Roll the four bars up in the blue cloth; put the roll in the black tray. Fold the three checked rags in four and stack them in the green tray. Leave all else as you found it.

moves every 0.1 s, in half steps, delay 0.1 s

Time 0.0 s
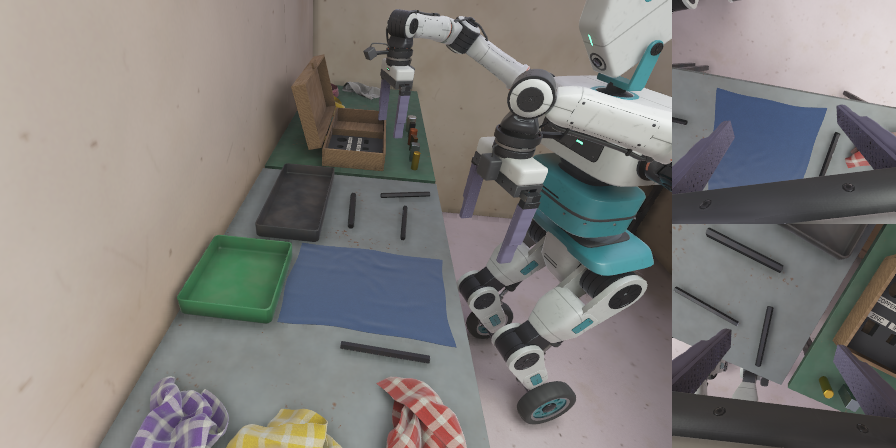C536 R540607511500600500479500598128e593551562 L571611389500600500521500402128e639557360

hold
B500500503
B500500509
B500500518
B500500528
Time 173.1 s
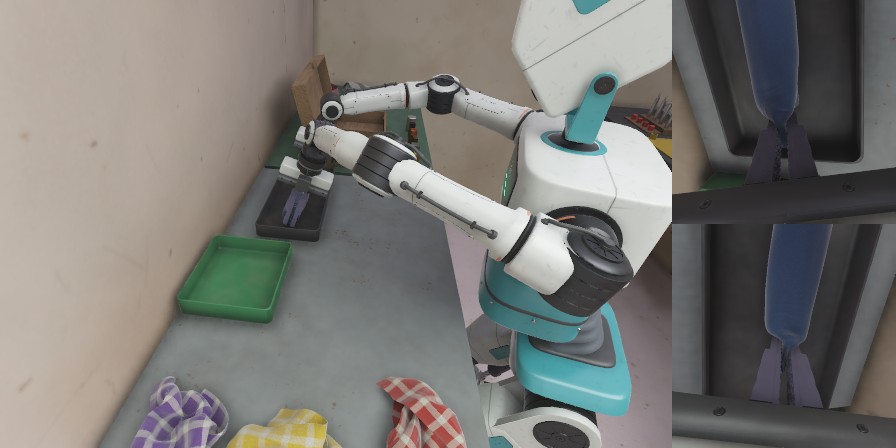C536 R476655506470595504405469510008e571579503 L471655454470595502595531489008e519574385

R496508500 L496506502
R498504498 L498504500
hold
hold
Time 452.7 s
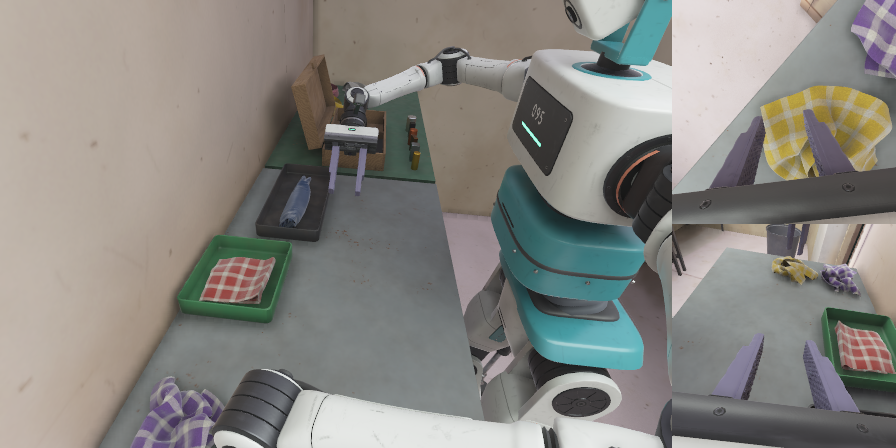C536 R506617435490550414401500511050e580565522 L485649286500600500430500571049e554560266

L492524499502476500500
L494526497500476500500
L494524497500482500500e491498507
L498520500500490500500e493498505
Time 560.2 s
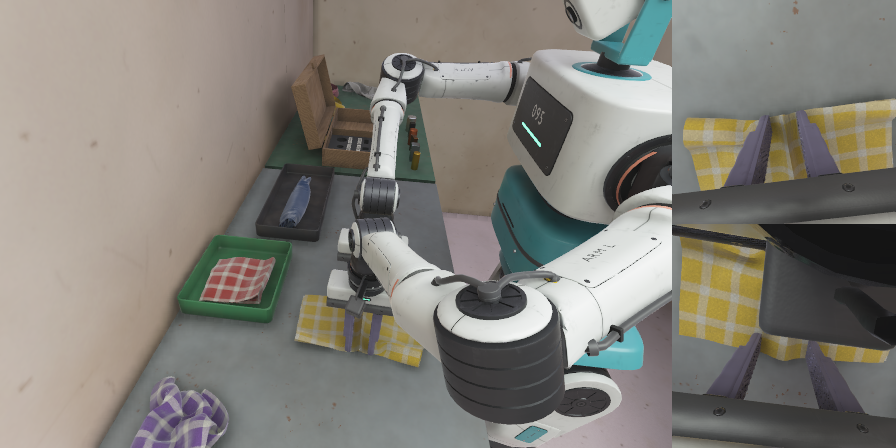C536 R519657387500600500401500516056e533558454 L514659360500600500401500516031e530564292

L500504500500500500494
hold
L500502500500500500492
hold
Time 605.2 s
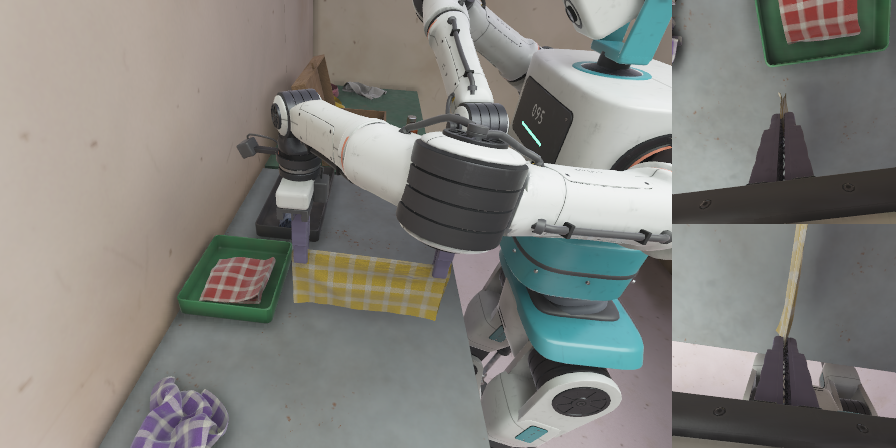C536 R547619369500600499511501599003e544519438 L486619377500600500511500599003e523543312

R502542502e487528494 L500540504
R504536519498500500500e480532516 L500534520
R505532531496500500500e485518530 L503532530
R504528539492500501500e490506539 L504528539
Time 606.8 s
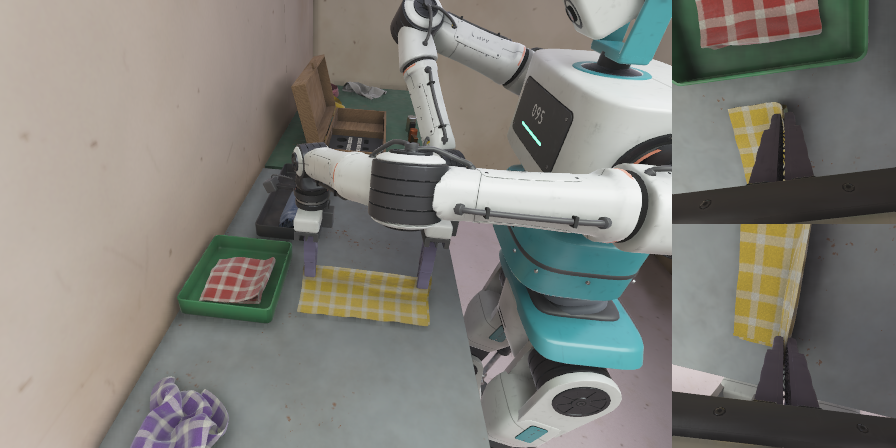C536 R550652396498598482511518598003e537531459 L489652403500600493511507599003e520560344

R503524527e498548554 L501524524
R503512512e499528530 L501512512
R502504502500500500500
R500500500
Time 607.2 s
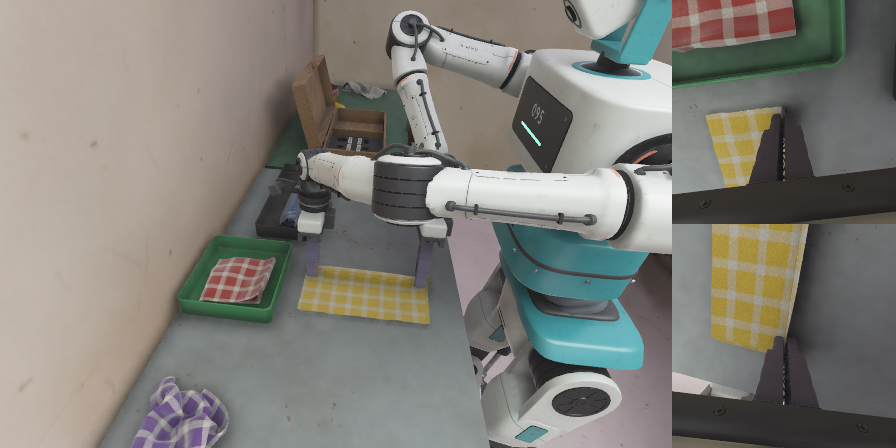C536 R551657402498598479511521597003e537541470 L489657409499600491510509599003e522564352

hold
R500500500500500500507 L498498502500500500507
R502500502 L500498504
R502500504500500500517e502510514 L501500506500502500517
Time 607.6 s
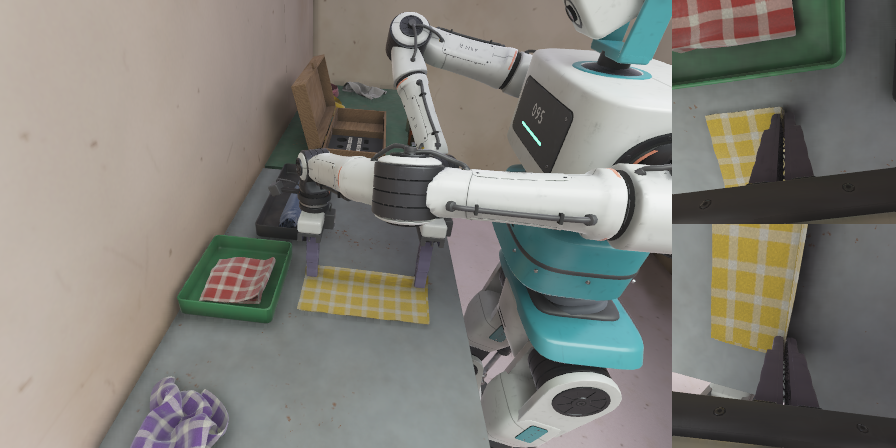C536 R550657402498598479511521597003e537541471 L489657409499600492510508599003e522565352

R501498508e504512521 L501498508
R501494512502500500500e505512525 L501494512500500500500
R501484512506500501500e504500519 L500484514504500500500
R500476514510500499500e504486502 L502476514508500499500
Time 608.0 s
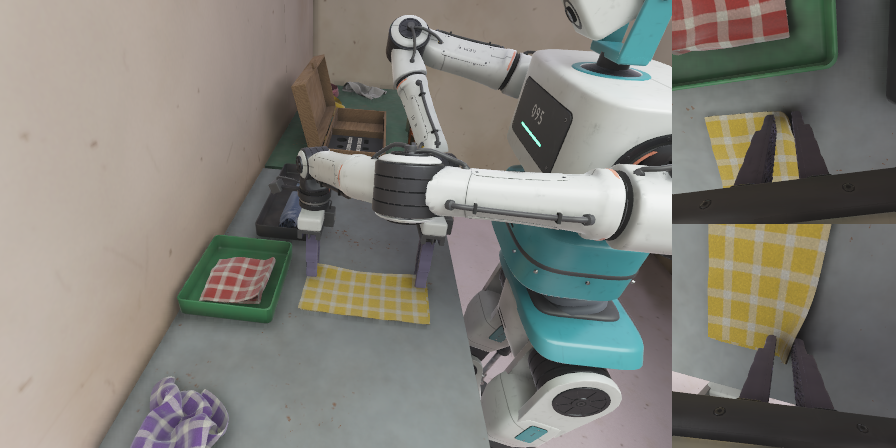C536 R551656404498598479511521597020e537543474 L489656411499600492511508599020e522565353

R501468512512500497500 L503468512512500499500
R502468514514500498505 L503468510512498499505
R500476514512496499500 L502476500506496499500
R498484514510492499510 L503484492502494498510
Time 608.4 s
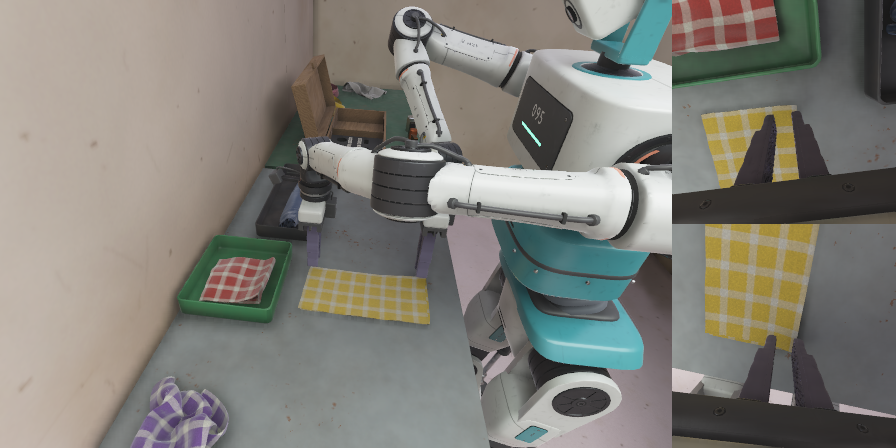C536 R551650407499599488511512599020e538538473 L490650414499600499511501599020e521561349

R492488515508488501500 L506490481500488498500
R490490515506482501505 L507490473500480500515
R488492515506476501500 L508490463500476500500
R486492517506472501505 L511492459500472500505
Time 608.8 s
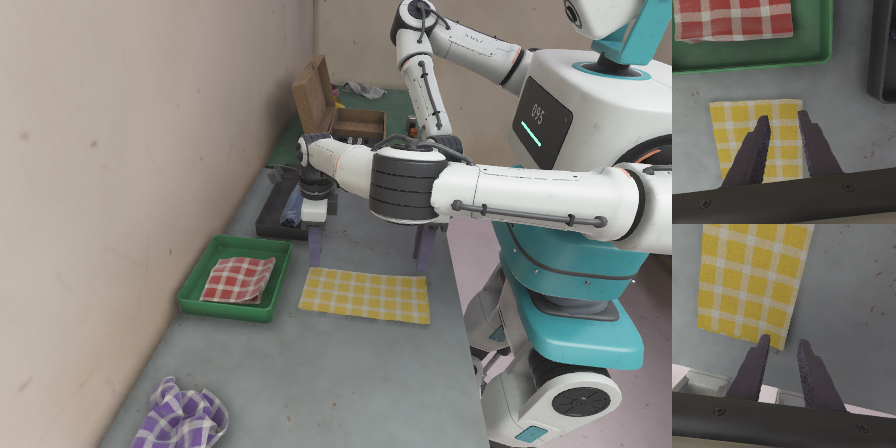C536 R550647410499600494502506600035e539534473 L491647410500600500501500600035e520559344

R482492516506468501500 L515494457500468498500
R480494514506466501505 L515494455500466498505
R481496512504466500500e504490500 L515494455498466500500
R481496512502466500505e506490503 L517496456498466500505
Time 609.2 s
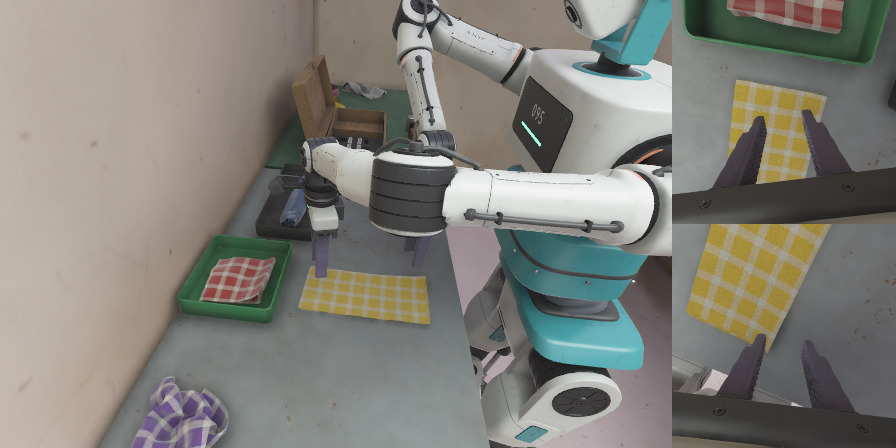C536 R546646413500600498478502598045e540532474 L493646401500600501478499598045e519555333

R479496510502466500500 L518498462500466500500
R479498506502466500500 L518500468500466498500
R475500503502466500500 L521500472500466498500
R474502501500466500500 L523500474498466500500
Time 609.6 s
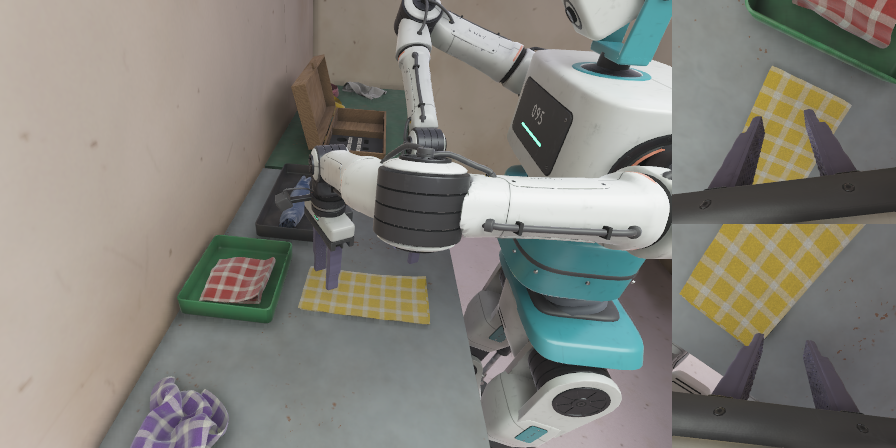C536 R542645415500600500454500589050e541531475 L497645392500600500454499589050e519553325

R472502499500466500500 L525502475498466500500
R470502497500466500500 L529504475500466500500
R466504494500464500500 L531504477500464498500e504488478
R466504496500464500503 L530504481500464498500
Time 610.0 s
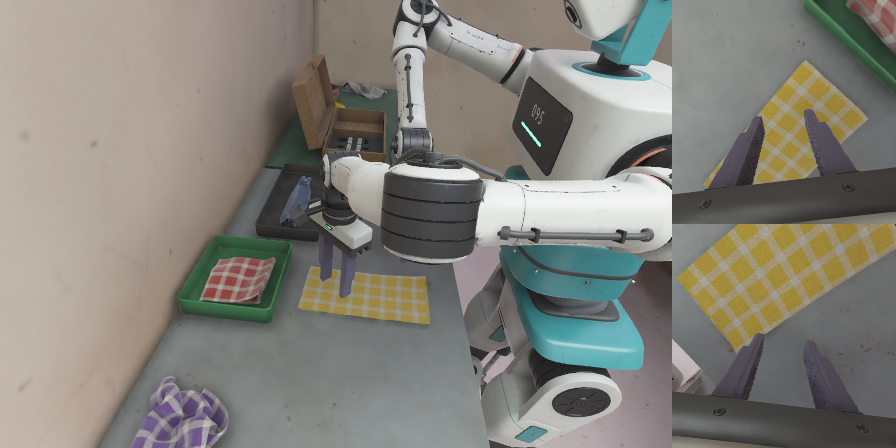C536 R536645415501600500433500574050e540533475 L503645387499600500433499574050e520551319

R468504496500464502500 L528504485500466500500
R472504495500466502500 L527504489500466500505
R475504493500466500500 L525502495502466498500
R475506493500466500500e495508489 L524502499504466498509
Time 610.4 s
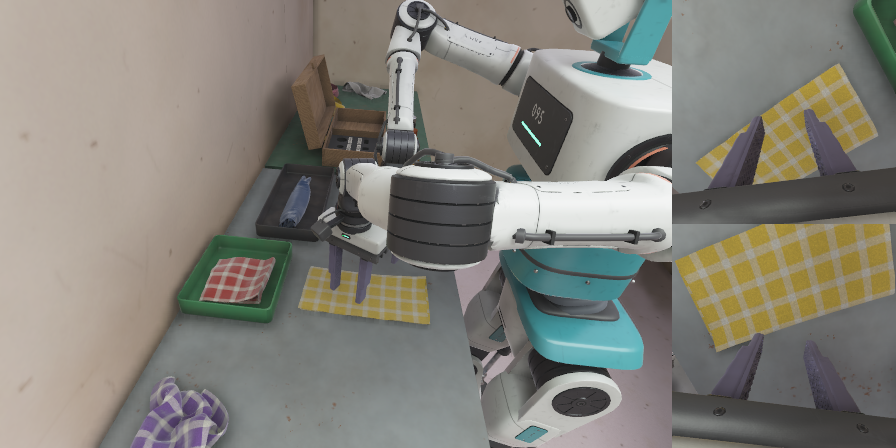C536 R529646414500600500416500554053e539536475 L509646384499600501416499554050e521550315

R475506493500464500500e495506489 L524504503508466497500
R477506493500462502500 L524504505511466495503
R479506494500466502500 L522504504511468495500
R481508494500470500500 L518504504513472495504
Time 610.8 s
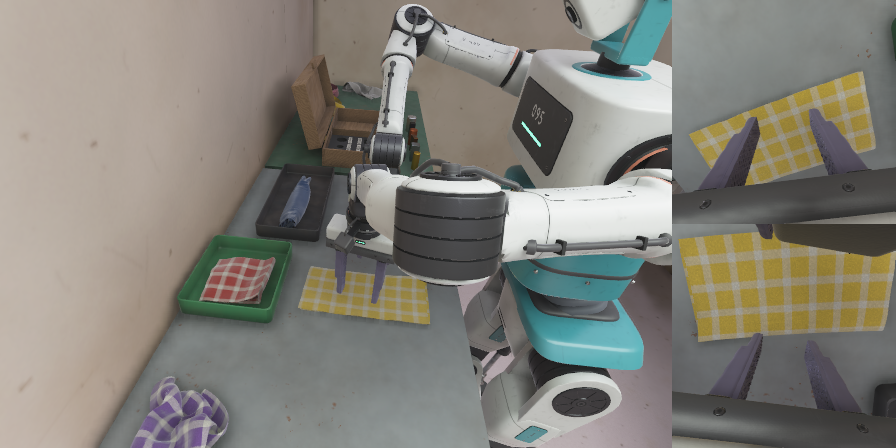C536 R524647413500600500404500529053e538538473 L514647384501600506405499530062e522550311

R487506494500478500500 L514502504510478497500
R492504495500486500500 L508500503506486499500
R496502498500492500500 L506500503502494498500
R498500500
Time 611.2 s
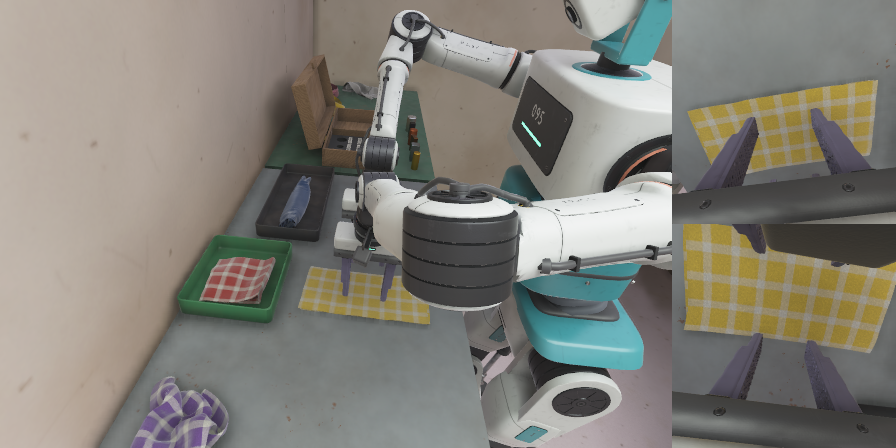C536 R521649411500600500401500512053e537541472 L517647385501599513401499513066e523552306

hold
hold
R502508500500502502500 L500502500
R502520498
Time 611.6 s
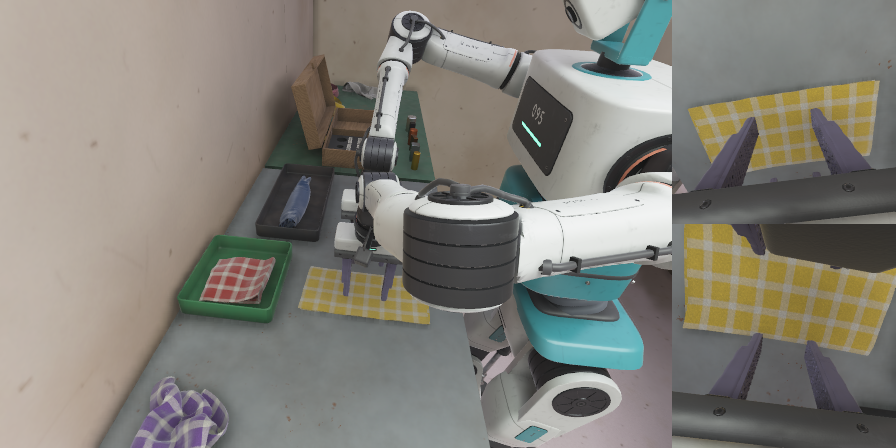C536 R520649411500600500401500511053e537541472 L518647385502599514401500513066e523552306

R504530496500502500500 L498504500
R503536494500504500500 L498506500500500500503
R503534494e493518487 L500506502
R502528496500502500500e495514489 L500506502500502500500
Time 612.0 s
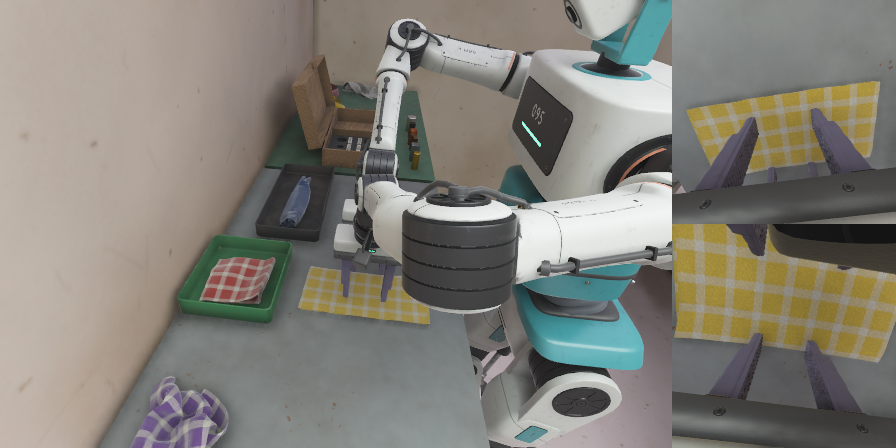C536 R521656411500600500401500513053e536544471 L517648385502599514401500513066e523553306

R502520498e497508492 L500506502
R500514500 L500506500
R498508500 L500504500
hold
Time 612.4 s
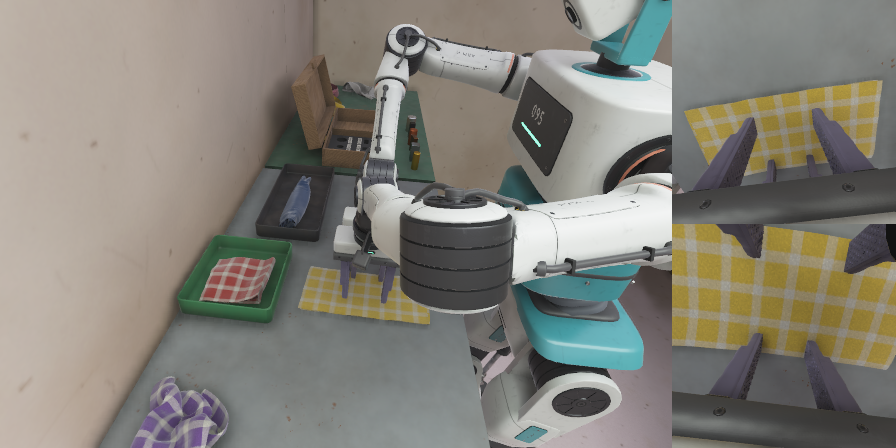C536 R521660410500600500401500514053e535547469 L517650385502599514401500514069e523553307

R500504500500500500497 L500502500
R500504500500500500509 L498502500500502500500
hold
L500500500
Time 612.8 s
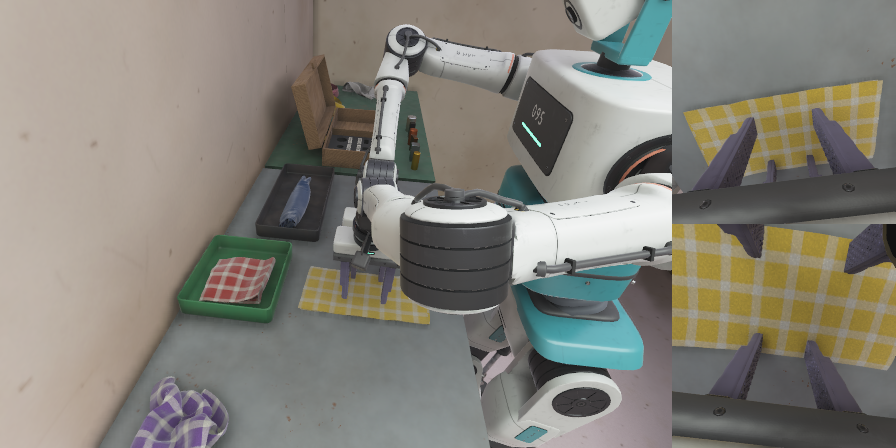C536 R521660410500600500401500513053e535547469 L517650385502599514401500515069e523554307

hold
R500504500500500500490
hold
hold
hold
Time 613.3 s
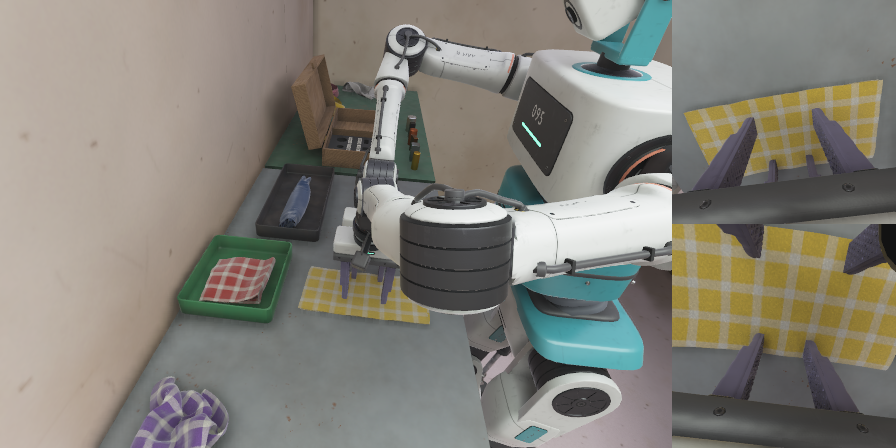C536 R521660410500600500401500513043e535547469 L517650385502599514401500515069e523554307

R500504502500500500503
R500504502500500500495
hold
R502504500500500500490
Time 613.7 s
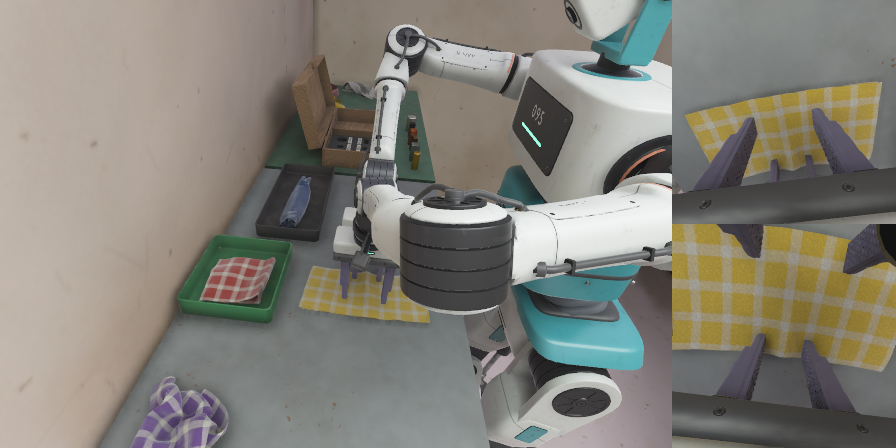C536 R521660410500600500401500513045e535547469 L517650385502599514401500515069e523554307

R502504500500500500490
hold
R500504502502500500503
R500504502502500500496
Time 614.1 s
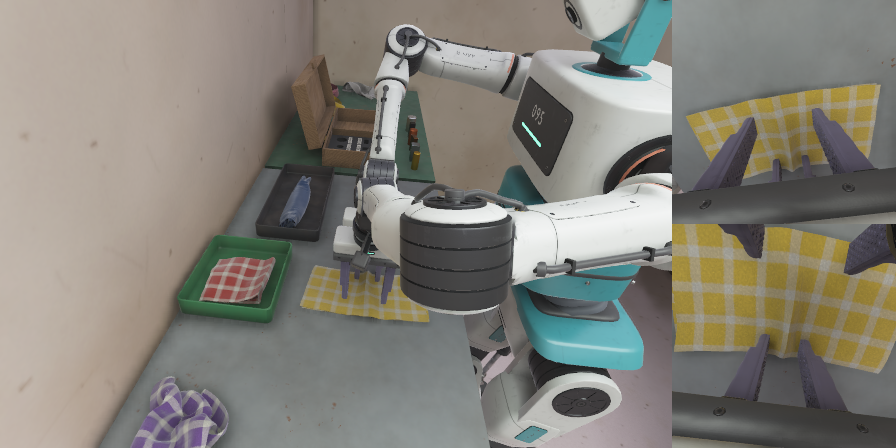C536 R521660410500600500401500513036e535547469 L517650385502599514401500515069e523554307

hold
hold
hold
hold
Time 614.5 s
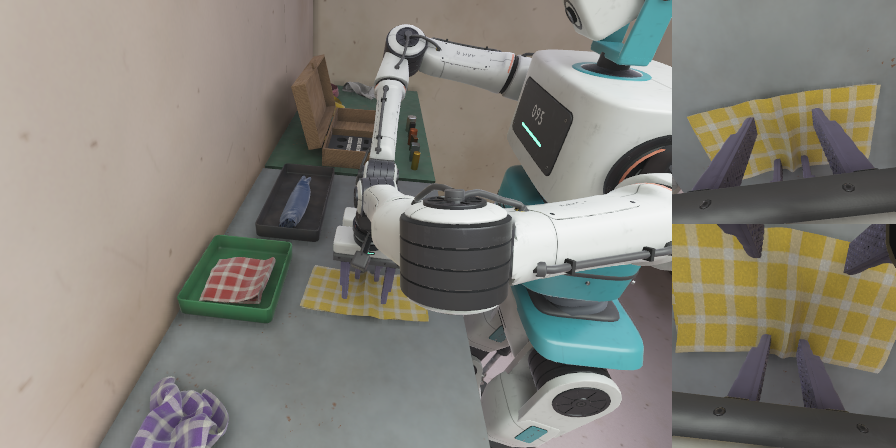C536 R521660410500600500401500513033e535547468 L517650385502599514401500515069e523554307

hold
R500504500500500498490
R500504500500500498490
R500504502500500500503
hold
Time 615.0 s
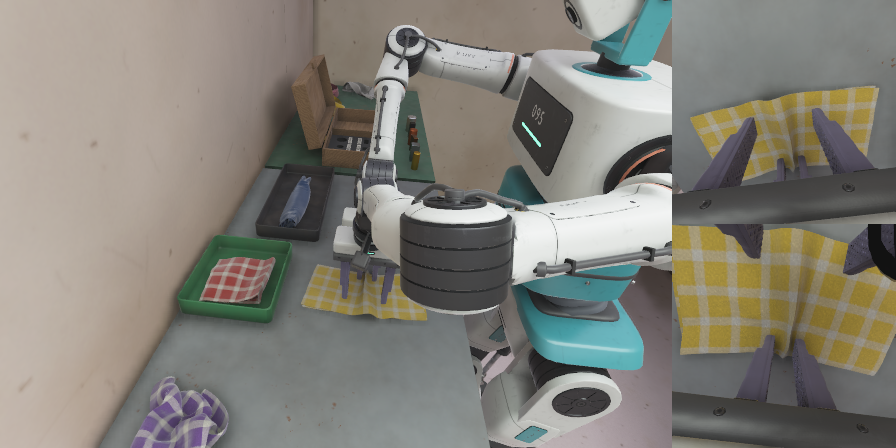C536 R521660410500600500401500513023e535547469 L517650385502599514401500515069e523554307

R500504500500500500496
hold
hold
R502504500500500500492
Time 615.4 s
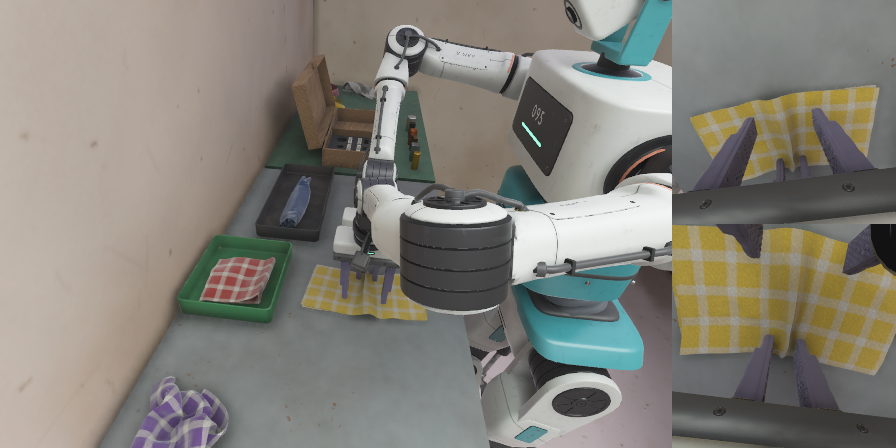C536 R521660410500600500401500513026e535547469 L517650385502599514401500515069e523554307

hold
hold
R502504500500500500493
hold
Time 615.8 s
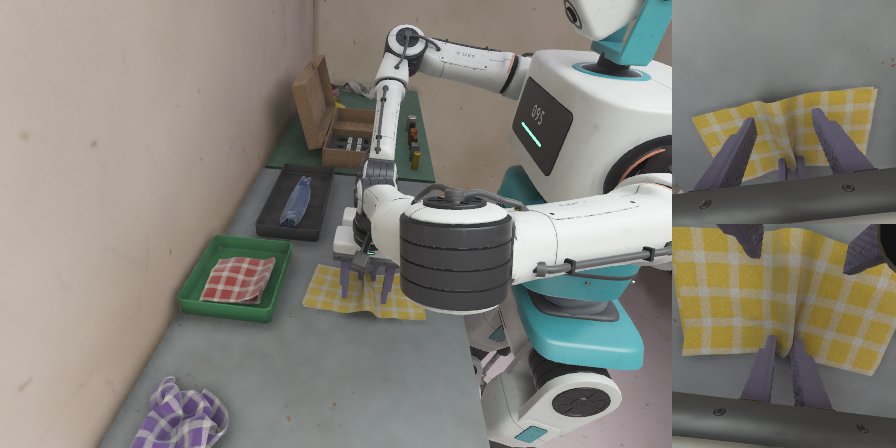C536 R521660410500600500401500513019e535547469 L517650385502599514401500515069e523554307

hold
R500502500500500498494
R500502500500500498494
hold
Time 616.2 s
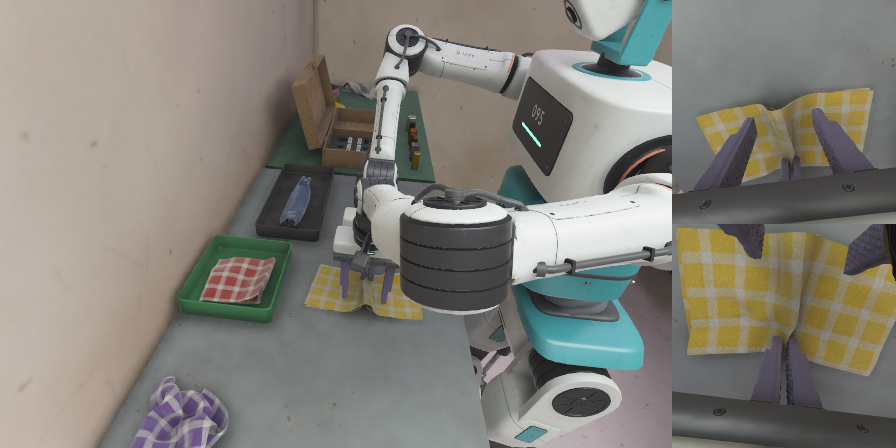C536 R521659410500600500401500513006e535547469 L517650385502599514401500515069e523554307

hold
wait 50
R500494500
R500484500
R500472500
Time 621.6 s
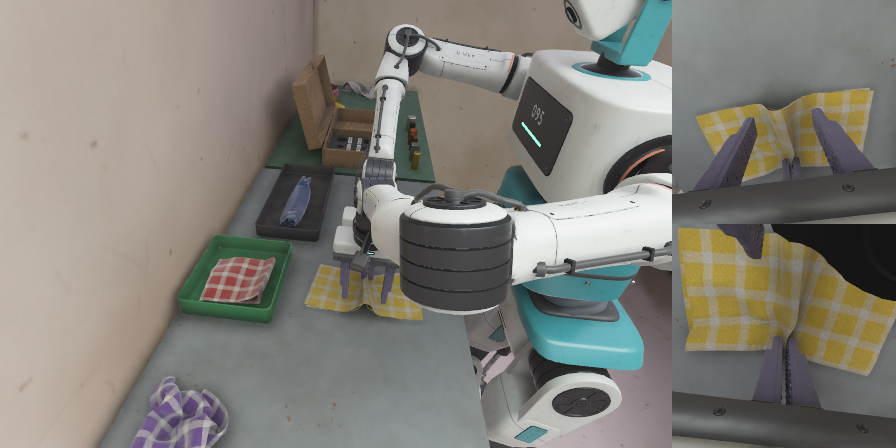C536 R521658410501600500401501513004e535547469 L517650385502599514401500515069e523554307

R500464500
R500468500502500500495
R500478500
R500488500500500500500
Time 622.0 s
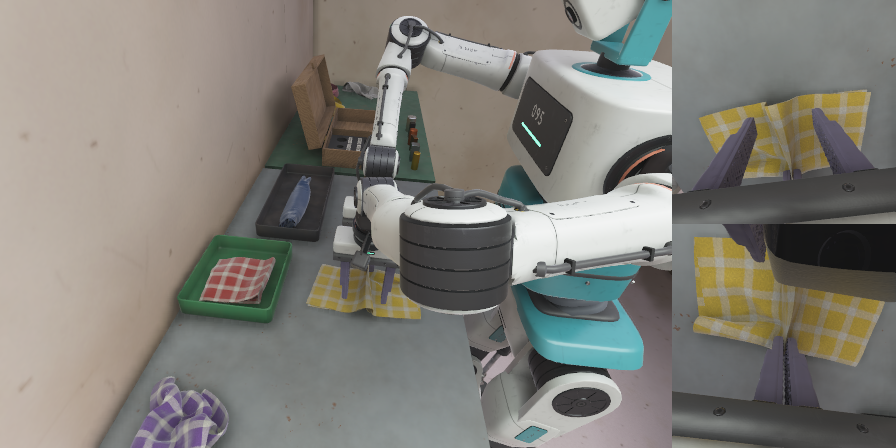C536 R521652410500600500401500513004e536543470 L517650385502599514401500515069e523554307

hold
hold
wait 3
L500508502500500500497
L500518502500500500495
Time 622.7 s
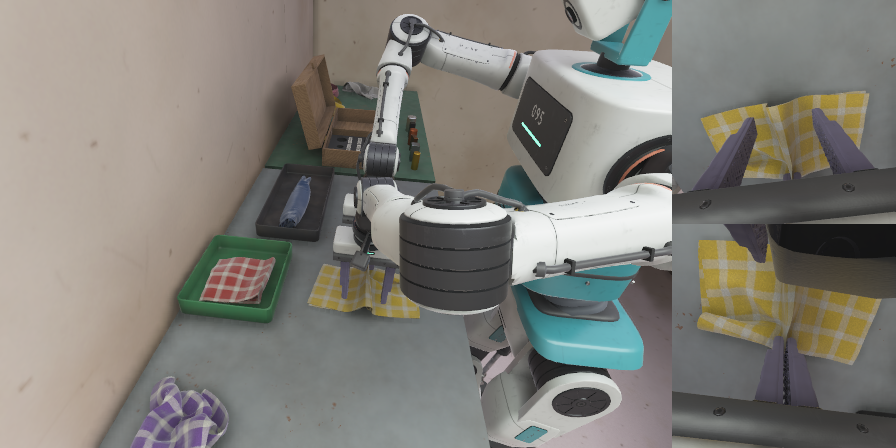C536 R521651410500600500401500513003e537542471 L517650385502599514401500515069e523554307

L498528502
L498534502
L498530502502500502497e497510510
L500522502
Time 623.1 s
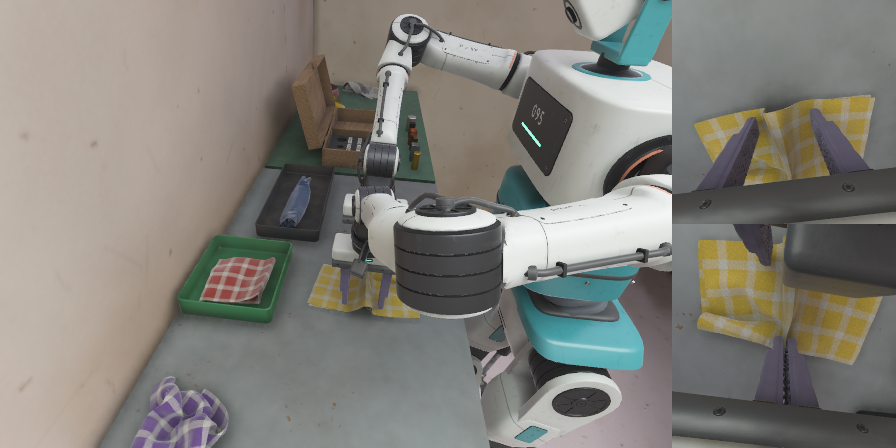C536 R521651410500600500401500513003e537542471 L517655386502599513401500515064e522557309

L498510502500500500500
hold
hold
L500500500500500500490
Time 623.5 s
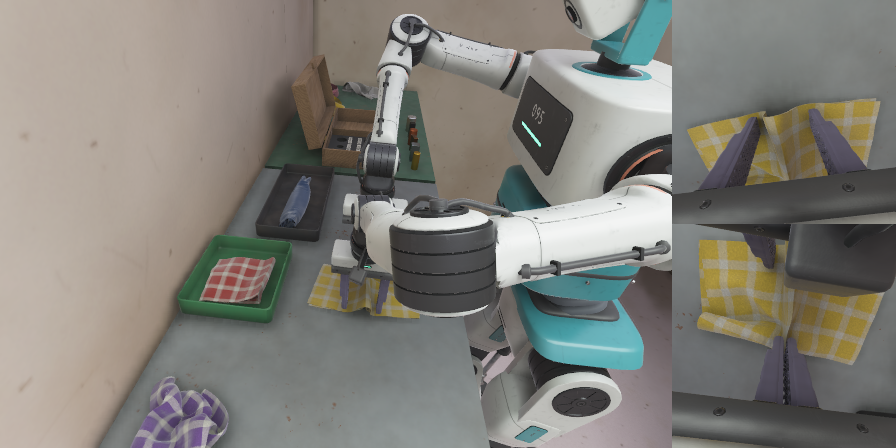C536 R521651410500600500401500513003e536542471 L517658386502599514401500515062e522558310

L502500500500500500490
L502500500500500500503
hold
L500500500500500500493
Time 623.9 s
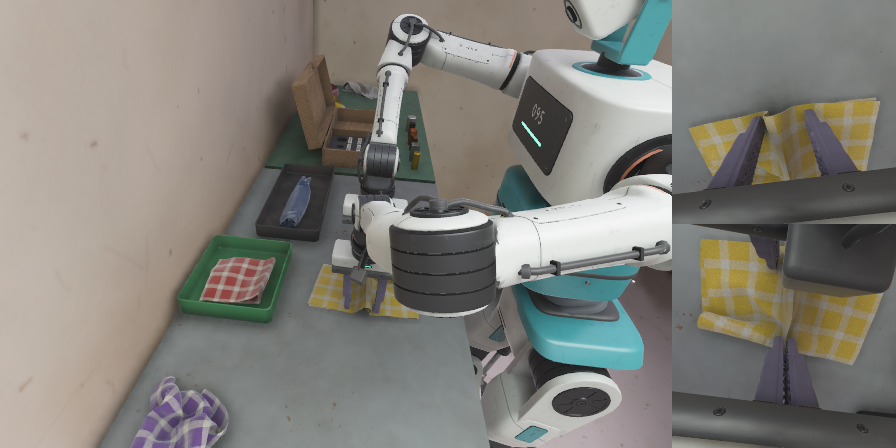C536 R521651410500600500401500513003e536542471 L517658386502599514401500515052e522558310

L502500500
L502500498500500500490
L504500498500500500490
L504500498500500500490
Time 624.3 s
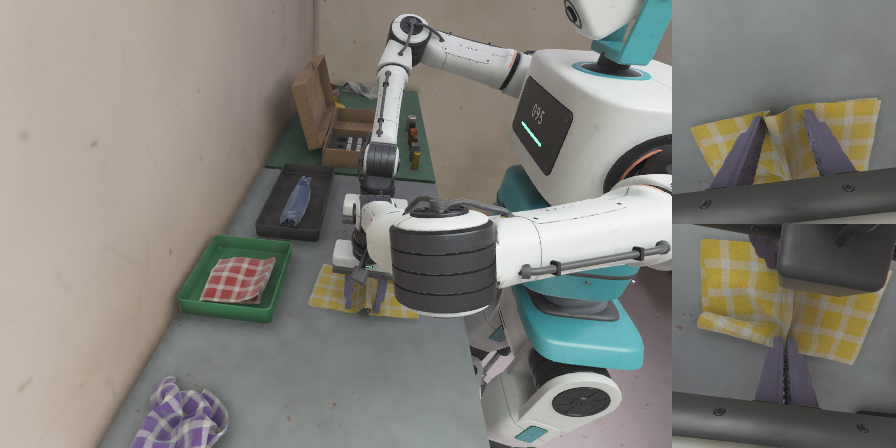C536 R521651410500600500401500513003e536542471 L517658386502599514401500515042e522558310

L504500500500500500490
L504500500
hold
L502500500500500500497
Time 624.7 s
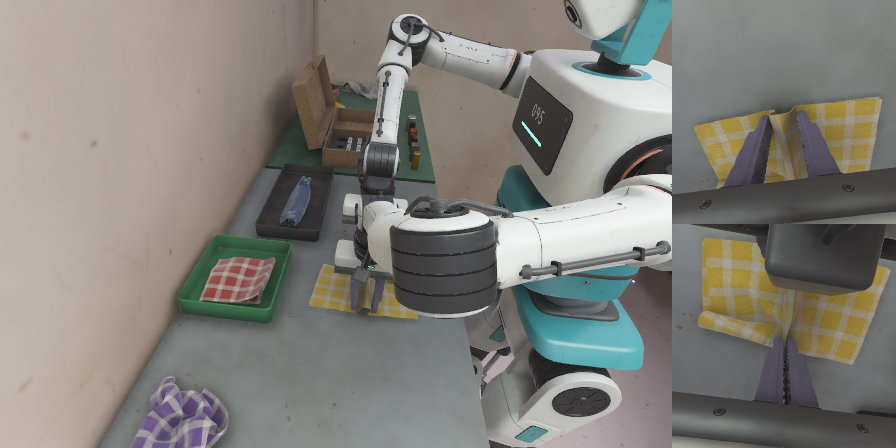C536 R521651410500600500401500513003e536542471 L518658386502599514401500515032e522558309

L502500500500500500490
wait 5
L500500500500500500494
hold
hold
hold
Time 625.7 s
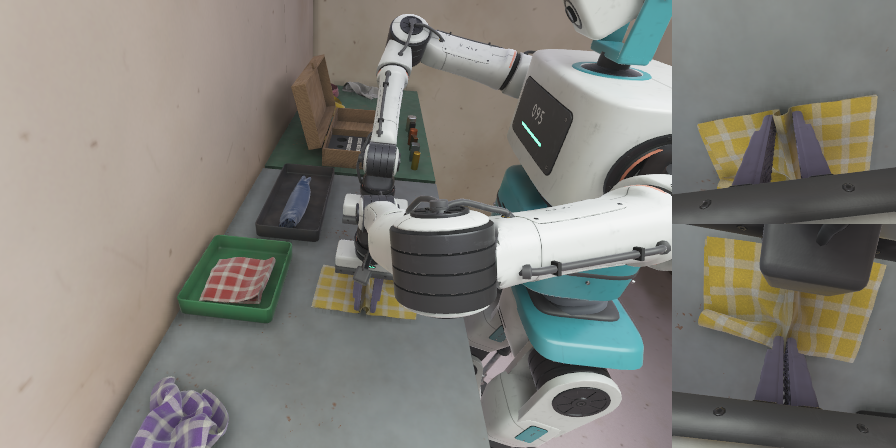C536 R521651410500600500401500513003e536542471 L519658386502599514401500515022e522558309

hold
hold
L500500500500500500494
hold
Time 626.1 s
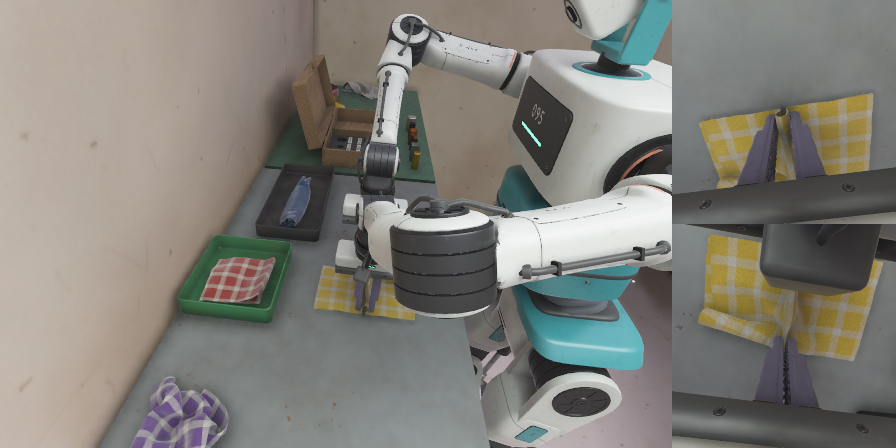C536 R521651410500600500401500513003e536542471 L519658386502599514401500515017e522558309

hold
hold
L500500500500500500495
L500500500500500500495
hold
